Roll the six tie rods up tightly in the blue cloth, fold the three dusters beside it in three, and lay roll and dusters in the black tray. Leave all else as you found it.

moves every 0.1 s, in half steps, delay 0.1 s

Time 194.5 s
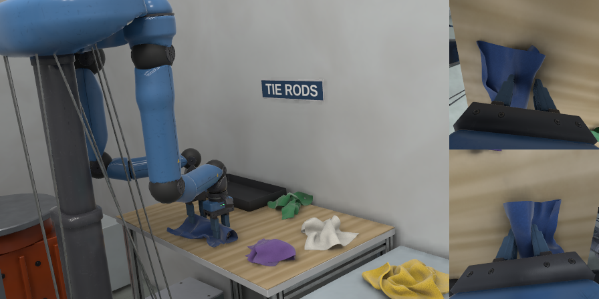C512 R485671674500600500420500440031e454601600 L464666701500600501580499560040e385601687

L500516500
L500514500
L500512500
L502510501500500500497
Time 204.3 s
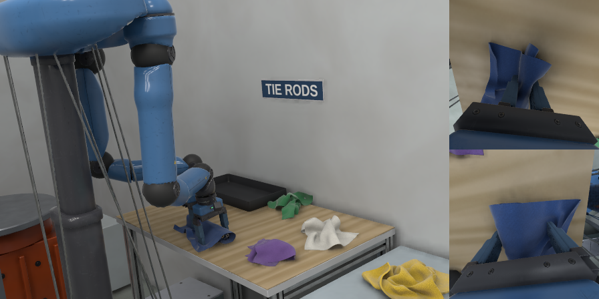C512 R479670670509599506420511440091e451600590 L464670701499600501580500560027e386601688

hold
hold
hold
hold
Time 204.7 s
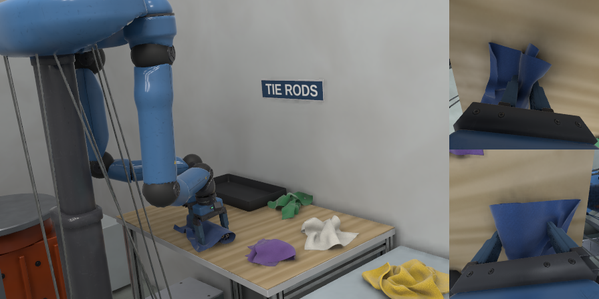C512 R479670670509599506420511440091e451600590 L464670701499600501580500560027e386601688

hold
hold
hold
hold
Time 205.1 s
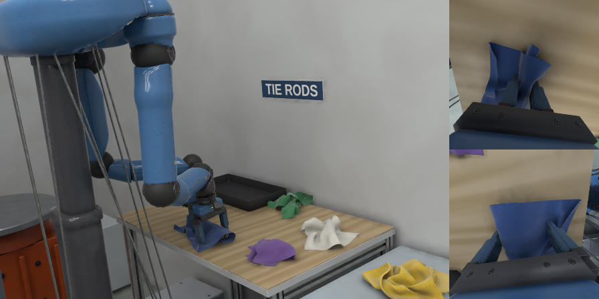C512 R479670670509599506420511440091e451600590 L464670701499600501580500560027e386601688

hold
hold
hold
hold
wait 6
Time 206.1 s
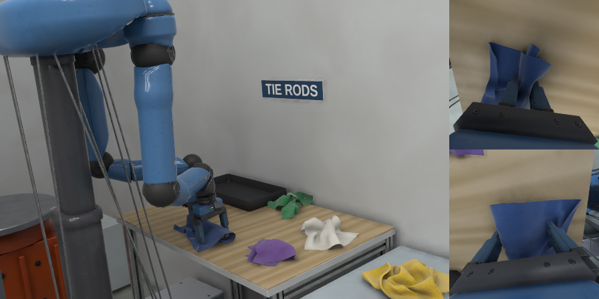C512 R479670670509599506420511440091e451600590 L464670701499600501580500560027e386601688

hold
hold
hold
hold
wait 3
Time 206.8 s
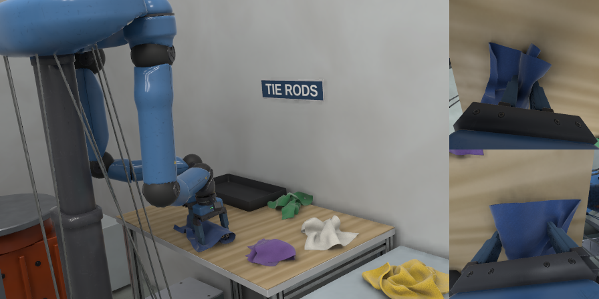C512 R479670670509599506420511440091e451600590 L464670701499600501580500560027e386601688

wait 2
R498496499499500502500
R500486500498500504493
R504478502498500504500
R506476505497500503490
R510480507497500503485
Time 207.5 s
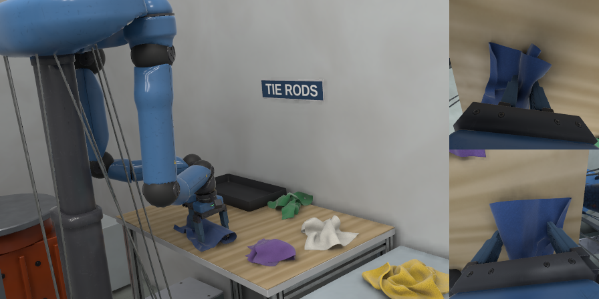C512 R479668670506600505420508440085e451600591 L464670701499600501580500560027e386601688

R513482510497500503474
R514488508497500503500
R514496508498500504492
R511500509
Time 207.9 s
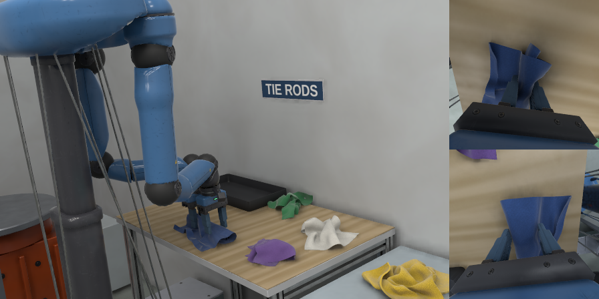C512 R482664671504600503420505440056e452601595 L464670701499600501580500560027e386601688

R508500506497500501492
R508500506
R508502506
R505506504499500502500
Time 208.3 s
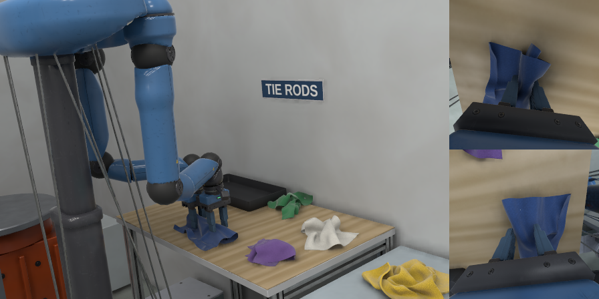C512 R484664673503600502420503440040e453601598 L464670701500600501580500560026e386601688

R501510503498500505500
R502514501
R502516501
R500516500
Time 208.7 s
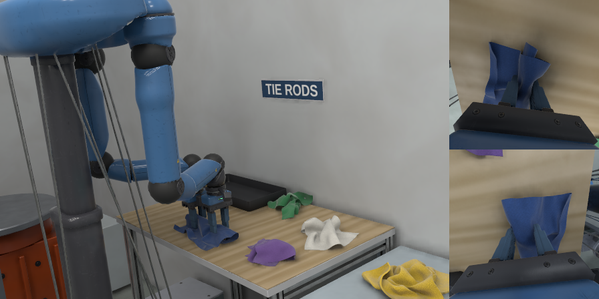C512 R484666673500600500420500440040e454601599 L464670701500600501580500561026e386601688

R500516500
R500514500
R500512500
R500510500
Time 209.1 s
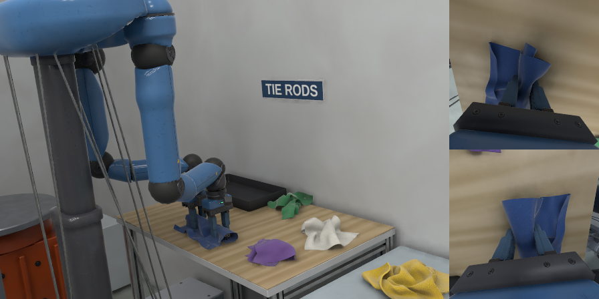C512 R484669673501600500420501440040e454601600 L464670701500600501580500560027e386601688

R500508500500500500494
R502506501
hold
hold
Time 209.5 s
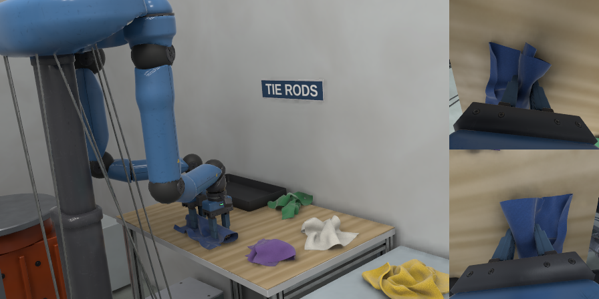C512 R484670674501600501420501440040e454601600 L464670701500600501580500560027e386601688

hold
R500504500
R500504500497502501494
hold
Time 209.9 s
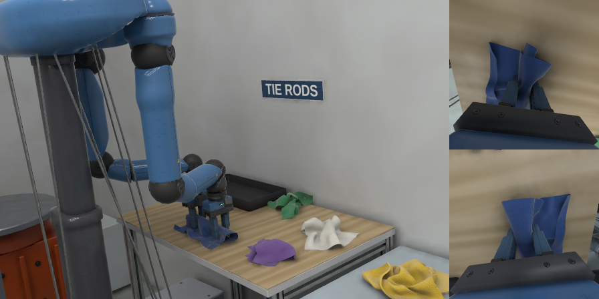C512 R485670674501600501420501440035e454601600 L464670701500600501580500560027e386601688

R498506499499500502490
hold
hold
R501508498
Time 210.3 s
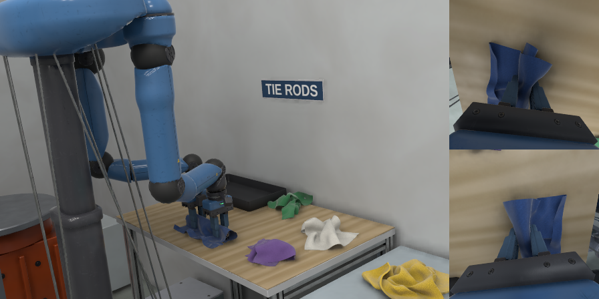C512 R484670674501600500420501440027e454601601 L464670701500600501580500560027e386601688

hold
hold
hold
hold
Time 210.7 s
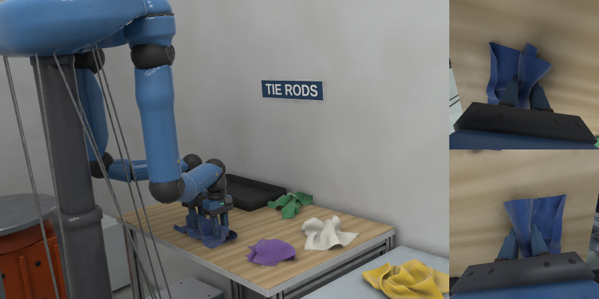C512 R485670674500600500420500440027e454601601 L464670701500600501580500560027e386601688

hold
hold
hold
hold
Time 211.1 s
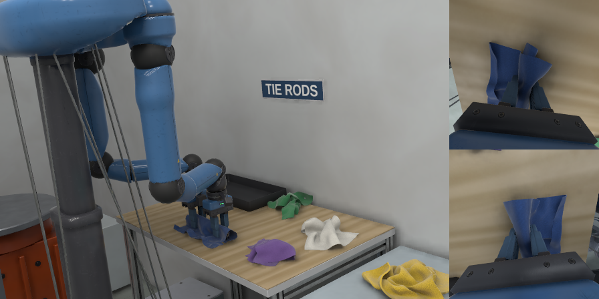C512 R485670674500600500420500440027e454601601 L464670701500600501580500560027e386601688

R502498501 L501494503
R504488502 L503484503
R509480504 L506478505497498501500
R512476508497502503500 L510476507497500503500
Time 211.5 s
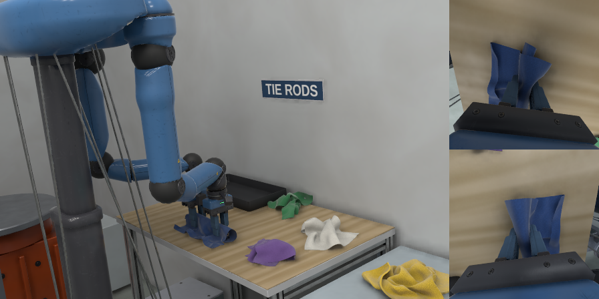C512 R485669674500600500420500440026e454601601 L464670701499600500580500560026e386601688

R515478511495502506500 L515478511495500506500
R518480514491500511500 L518480514492500512500
R517486512491500509500 L517486512493500510500
hold
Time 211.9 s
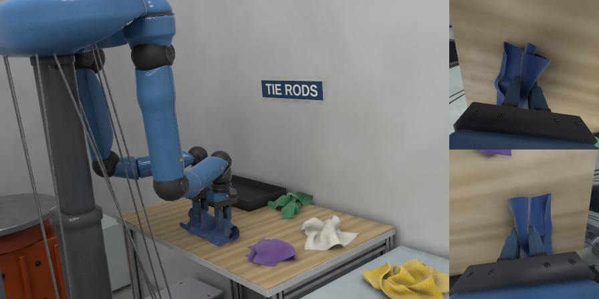C512 R487665676496600497420495441022e457601607 L466665703495600497580506560021e393601689

hold
R498498499 L498498499
hold
hold
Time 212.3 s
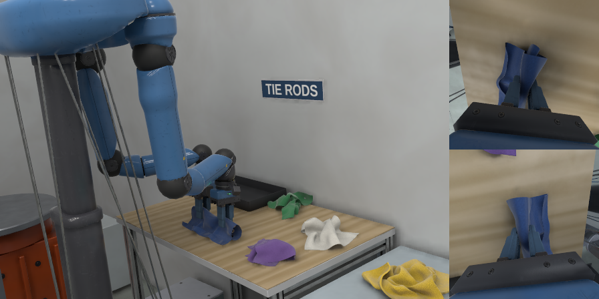C512 R489663677493600494420491441021e458601609 L468664705492599494579510560021e395601690

hold
hold
hold
hold
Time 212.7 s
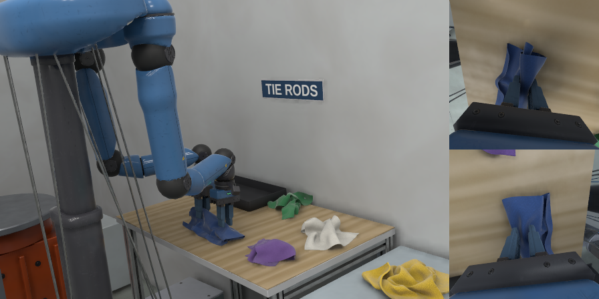C512 R489663677493600494420491441021e458601609 L468663705492600495579510560021e395601689

hold
hold
hold
hold
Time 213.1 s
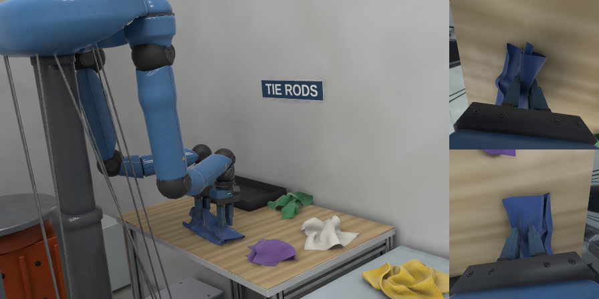C512 R489663677493600494420491441021e458601609 L468663705492600495579510560021e395601690

R498500499501500498515 L498508499502500496500
R497500497503500497529 L499514497506500492503
R497498497504500495500 L497516497507500490500
R496498498504500495540 L496514498506500492515
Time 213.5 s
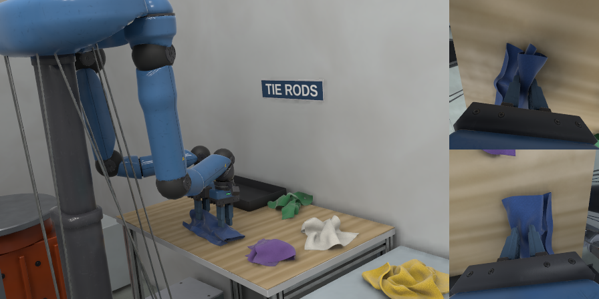C512 R489663677494600495420492441021e457601608 L468665705494600496579508560021e393601689

R496498498504498495538 L498512499505500494500
R498500499504498495537 L500510500502500495531
R498500499504500495500
R500502500504500495500 L498500499500500500520
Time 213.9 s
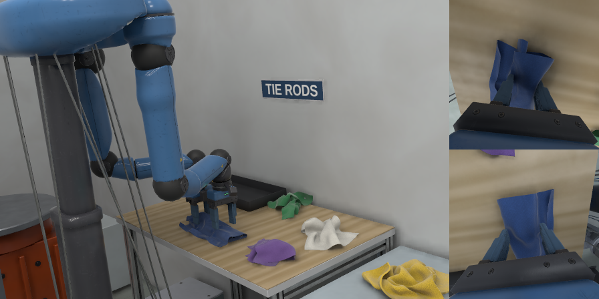C512 R488663676498600498420497440070e456601605 L467668704500600500580500560050e389601688

R498510499
R499520497 L498500499500500500511
R501524498 L498504499
R500524500 L498510499
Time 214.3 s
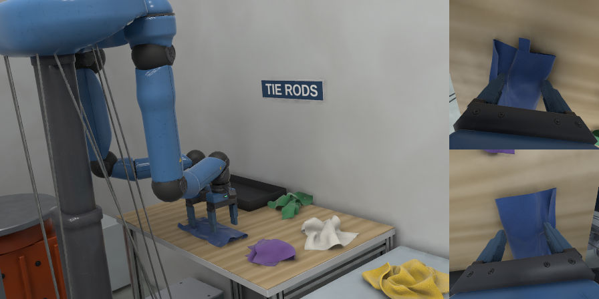C512 R488665676500600500420500440078e455601603 L467668704500600500580500560078e389601688

R499524502 L500516500
R500522500 L500518500
R499516497
R497514497497500501493 L496516498498502504493
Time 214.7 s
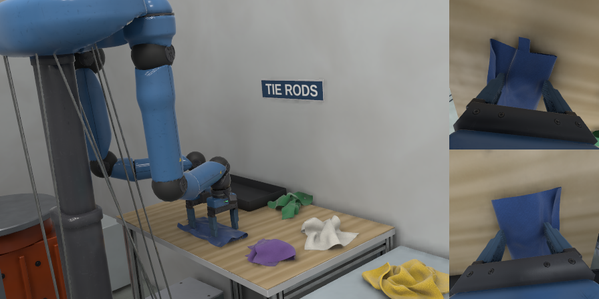C512 R488669677500600501420501440078e456601604 L468669704501600501580499560078e389601688

R499514497 L498516499
hold
hold
L495516498495500506497
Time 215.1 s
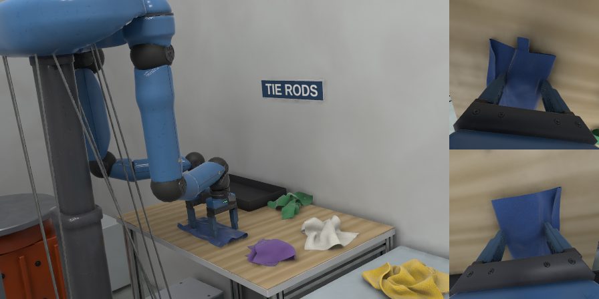C512 R488669677502600502420503440076e455601603 L468669704503600502580497560072e389601688

R496514494496500505497
hold
hold
R496514494495500506495 L491516496498500505495
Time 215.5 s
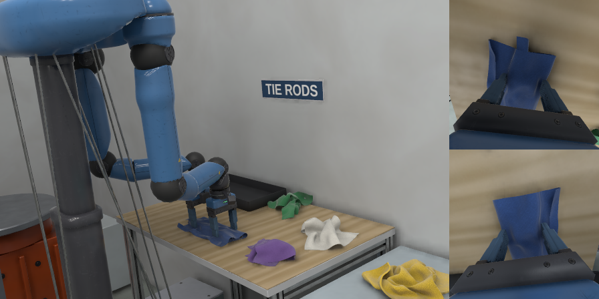C512 R488669677503600502420504440069e455601603 L468669704503600502580497560069e389601688

R492514492 L490516493
R502500501499500502494 L504500502500500500494
hold
hold
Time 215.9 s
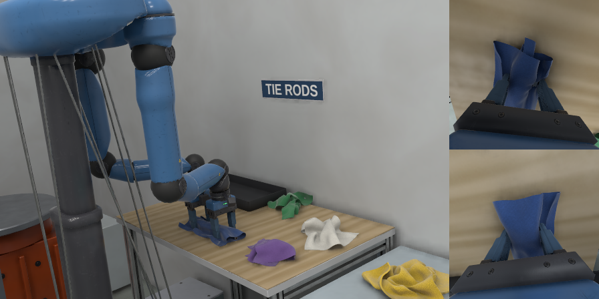C512 R488670677503600503420504440058e455601603 L468670704503600502580497560058e388601688

hold
hold
hold
hold
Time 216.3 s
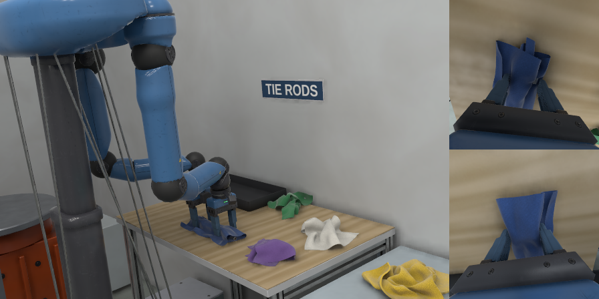C512 R488669677502600502420503440058e455601603 L468669704503600502580496560058e389601688

R501494498 L499496502
R501490498499498497504 L498490504500500500504
R501488498498498499500 L498488504499500502500
R502490501497500503514 L499490502498502504514
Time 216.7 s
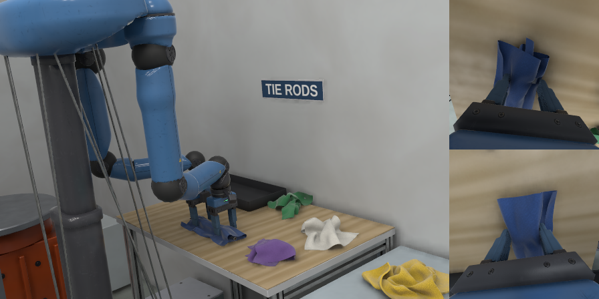C512 R489668677503600502420504440058e455601603 L468668705503600502580496560058e388601688

R505492504 L504492502497502503500
R506494505498500504518 L507494503497500503509
R506498505 L508498506
R506502505499500502504 L508502506499500502505
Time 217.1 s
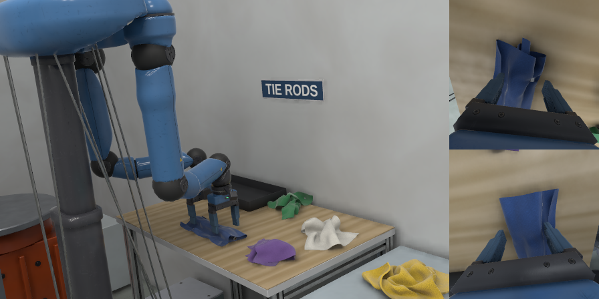C512 R489666678501600500420501440082e456601605 L469666705501600500580499560081e390601688

R505506504 L505506504
R504508502 L503508503
R502510501 L502510501
R500512500 L500512500
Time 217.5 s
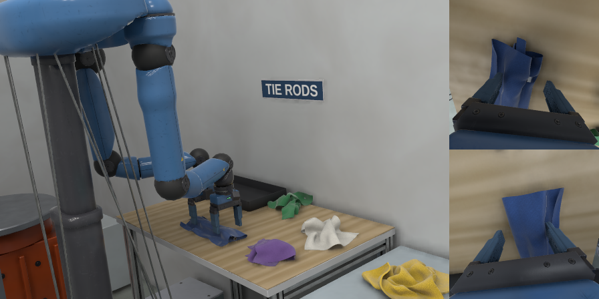C512 R491667679500600500420500440086e457601607 L470667706500600500580500560086e393601689

R500514500 L498514499
R500512500 L500512500
R500510500 L500510500
R500508500 L500508500
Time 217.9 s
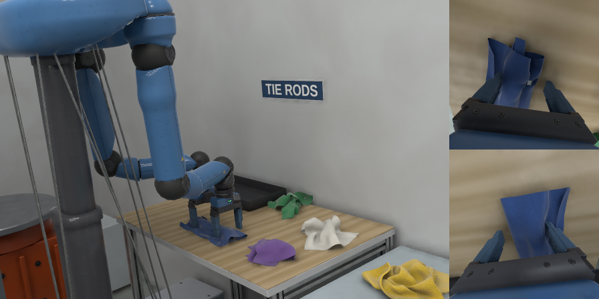C512 R491670679500600500420500440086e457601607 L470670706500600500580500560086e393601689

hold
hold
hold
hold
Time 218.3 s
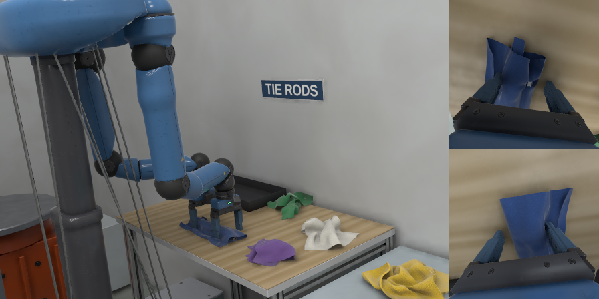C512 R491671679500600500420500440086e457601607 L470671706500600500580500560086e393601689

R496500498500500500492 L497500497501500498491
R494500495500500500485 L494500495501500498484
R494500495 L494500495
R494500495500500500482 L494500495500500500479
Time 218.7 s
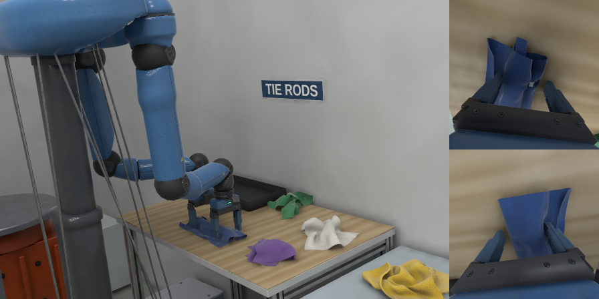C512 R490671678500600500420500440076e457601606 L469671706500600500580500560086e392601689

R494500495 L494500495
R495500496500500500494 L495500496500500500493
R495500496 L495500496
R495500496500500500493 L495500496500500500494
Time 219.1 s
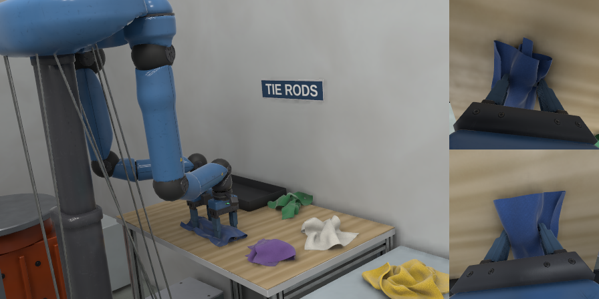C512 R489671677500600500420500440060e456601605 L468671705500600500580500560059e390601688

R494500495 L494500495
R494500495500500500495 L494500495500500500495
R495500496 L494500495
R495500496500500500493 L495500498500500500493
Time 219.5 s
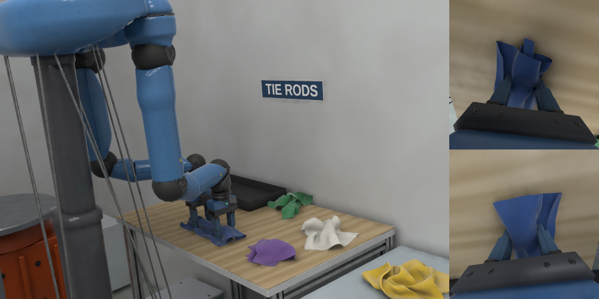C512 R488671676500600500420500440050e456601604 L467671704500600500580500560050e389601688

R495500496 L495500498
R495500496498500499490 L495500498499500502490
R495500496 L495500498
R496502498500500500496 L496502498500500500496
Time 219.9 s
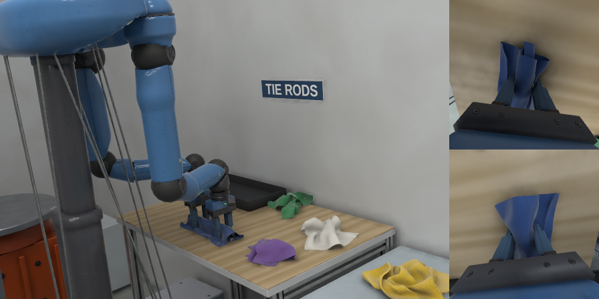C512 R487671675501600500420500440039e455601603 L466671703500600500580500560039e388601688

R496500498 L497500497
R496500498 L497502497
R496500498
hold
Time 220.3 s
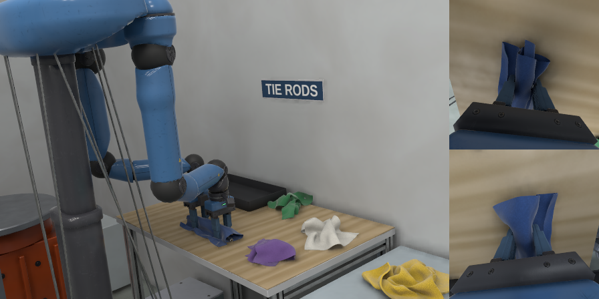C512 R486671675500600500420500440036e455601602 L465671703500600500580500560037e387601688

hold
R500500500500500500495 L498500499500500500494
hold
R498500499
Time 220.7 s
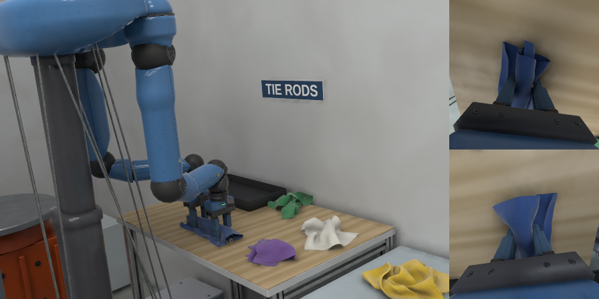C512 R486671675500600500420500440036e455601602 L465671702500600500580500560036e387601688

hold
hold
hold
hold
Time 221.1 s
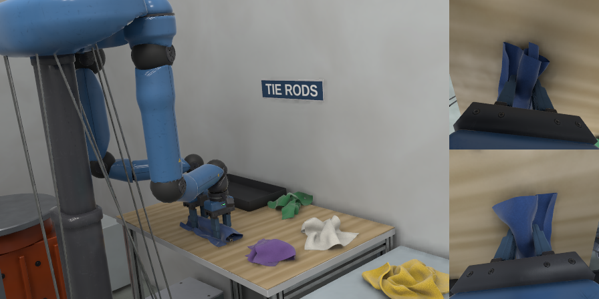C512 R486671675500600500420500440032e455601602 L465671702500600500580500560033e387601688

hold
R500500500500500500496 L500502500500498500496
hold
hold
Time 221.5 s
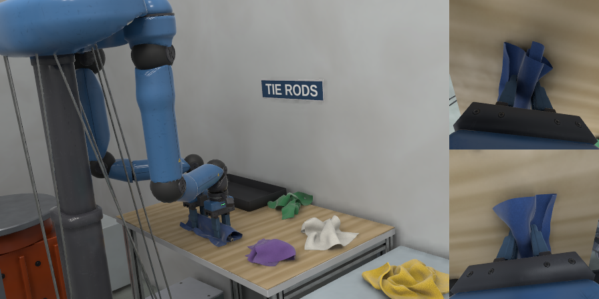C512 R486671675500600500420500440029e455601602 L465671702500600500580500560031e387601688

hold
L502500501
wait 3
R502500501500500500495
hold
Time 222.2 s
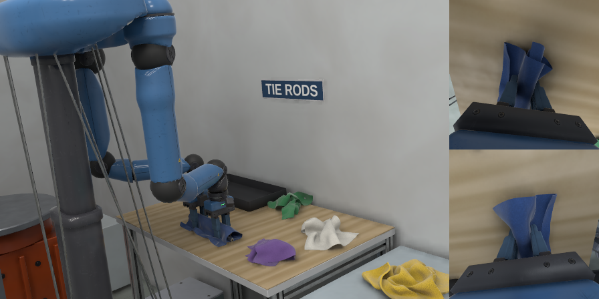C512 R486671675500600500420500440029e455601602 L465671702500600500580500560030e387601688

R500502500
hold
hold
hold
L500500500501500498504
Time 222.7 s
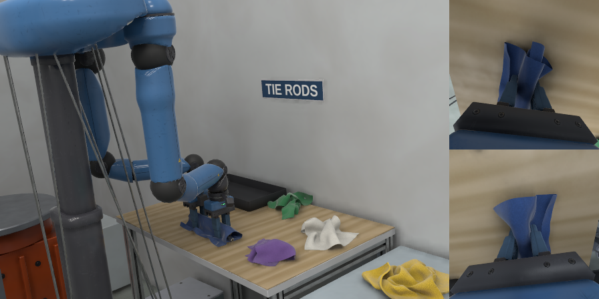C512 R486671675500600500420500440028e455601602 L465671702500600500580500560029e387601688

L500498500502500496500
L503496497504500495507
L506496492505500494500
L506498485505500494500
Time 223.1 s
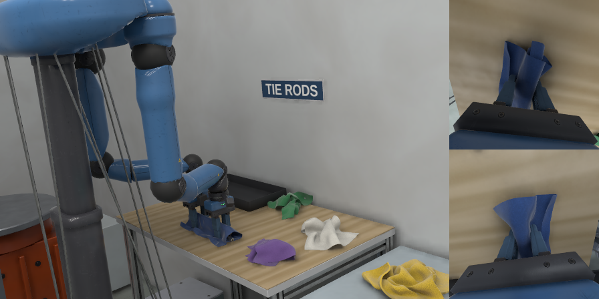C512 R486671675500600500420500440028e455601602 L465670702503600502580497560036e386601688

L509500484505500494500
L509504489505500494500
L504508495504500495500
L500508500502500496500
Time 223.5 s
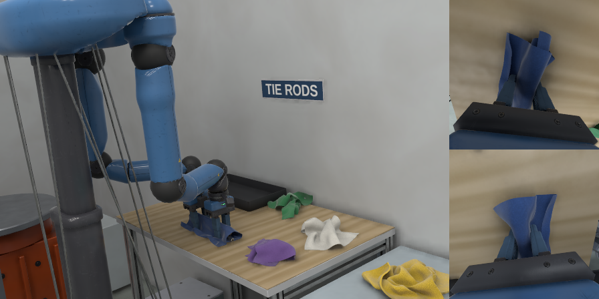C512 R486671675500600500420500440028e455601602 L467671699507600506580491560037e384601688

L497504501501500498497
L496504500500500500505
L495504498
L493502497500500500514
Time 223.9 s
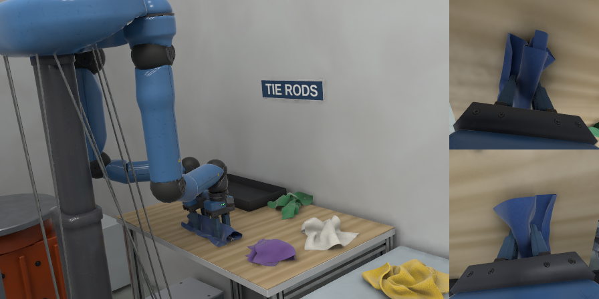C512 R486671675501600500420500440028e455601602 L467671699508599507579489560034e383601688

L492502499
L492504499500500500506
L490504498
L490504498499500502507
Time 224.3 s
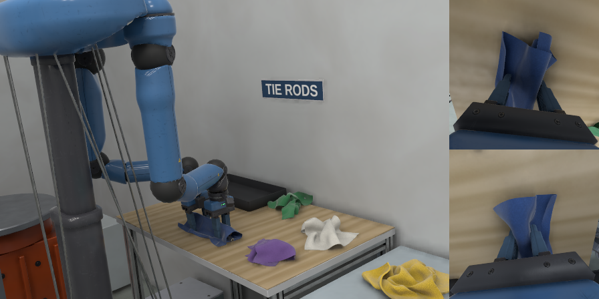C512 R486671675501600500420500440028e455601602 L466671699509599507579489560053e382601687

L489504500
L489504500500500500506
L487504499
L487504499500500500506
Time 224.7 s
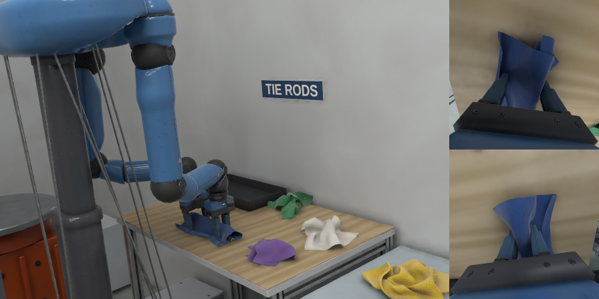C512 R486671675500600500420500440028e455601602 L464671698509599506579489560066e381601687

L488504501
L488504501500500500507
L488504501
L487504501500500500506
